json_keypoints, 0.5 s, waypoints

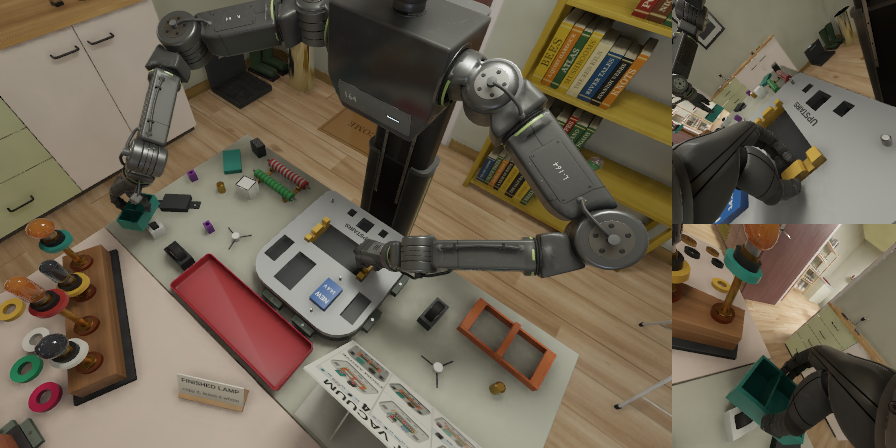R 582 -377 109, 0 -1 -100, 52 -85 1, 51, tips 13 9 105, 20 72 106, 6 72 105, -9 35 47, -18 35 43. L 302 163 71, 0 -2 -100, 0 100 -2, 22, tips 13 -22 104, 20 -56 105, 6 -56 105, -9 -35 48, -18 -35 43. Base. Camera 687 332 813, -46 -34 -82, -64 77 4
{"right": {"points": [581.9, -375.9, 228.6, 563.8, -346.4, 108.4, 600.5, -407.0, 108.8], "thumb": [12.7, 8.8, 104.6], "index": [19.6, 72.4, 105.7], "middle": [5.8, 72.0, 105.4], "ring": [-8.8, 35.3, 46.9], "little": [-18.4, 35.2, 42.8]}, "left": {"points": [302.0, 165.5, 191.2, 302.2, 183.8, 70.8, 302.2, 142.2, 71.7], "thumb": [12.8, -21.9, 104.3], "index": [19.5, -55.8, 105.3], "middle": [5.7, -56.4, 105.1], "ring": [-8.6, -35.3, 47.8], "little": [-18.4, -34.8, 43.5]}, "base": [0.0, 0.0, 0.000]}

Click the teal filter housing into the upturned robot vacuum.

{"right": {"points": [542.0, -270.4, 242.4, 514.9, -261.4, 122.5, 568.4, -279.9, 122.4], "thumb": [13.6, 25.3, 102.4], "index": [19.0, 64.8, 105.6], "middle": [5.8, 62.1, 103.6], "ring": [-8.0, 34.6, 47.5], "little": [-18.1, 35.2, 42.6]}, "left": {"points": [282.3, 85.5, 230.6, 288.0, 124.6, 109.9, 277.1, 42.1, 111.3], "thumb": [12.8, -1.5, 104.4], "index": [19.5, -76.4, 105.4], "middle": [5.8, -77.2, 105.1], "ring": [-8.5, -34.0, 54.5], "little": [-17.9, -33.3, 48.2]}, "base": [0.3, -0.2, 0.000]}
